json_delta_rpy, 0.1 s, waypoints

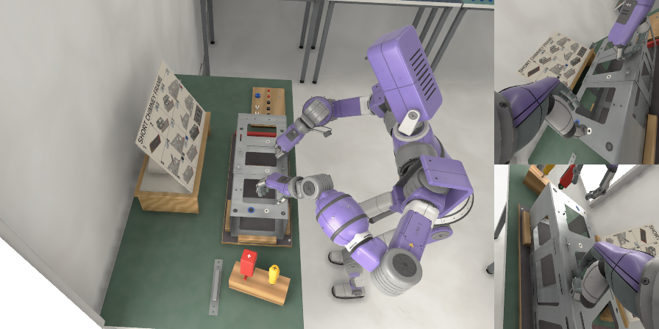R 471 -82 155, 22 -23 -95, 71 71 -1, 0, tips 17 35 107, 19 53 108, 7 44 64, -10 42 58. L 512 157 220, 21 0 -98, -75 64 -16, 40, tips 15 -19 124, 21 -75 125, 4 -74 126, -13 -75 121. Base. Camera 594 816 1211, 1 -62 -78, -100 -4 3

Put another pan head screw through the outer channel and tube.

{"right": {"position": {"x": -0.3, "y": 0.0, "z": 0.1}, "rotation": {"roll": 0.7, "pitch": -0.6, "yaw": 0.0}, "grip": 0.01, "thumb": {"thumb_x": 0.3, "thumb_y": 3.6, "thumb_z": -2.3}, "index": {"index_x": 0.9, "index_y": -4.5, "index_z": -3.1}, "ring": {"ring_x": 0.0, "ring_y": -0.8, "ring_z": 0.7}}, "left": {"position": {"x": -0.3, "y": -0.6, "z": -0.6}, "rotation": {"roll": -0.3, "pitch": 0.4, "yaw": -0.2}, "thumb": {"thumb_x": 0.3, "thumb_y": -0.8, "thumb_z": 0.1}, "index": {"index_x": 0.2, "index_y": -0.1, "index_z": 0.0}, "middle": {"middle_x": 0.0, "middle_y": -0.6, "middle_z": 0.0}, "ring": {"ring_x": 0.0, "ring_y": 0.1, "ring_z": 0.0}}, "base": {"forward": 0.0, "left": 0.5, "turn_left": 0.0}}
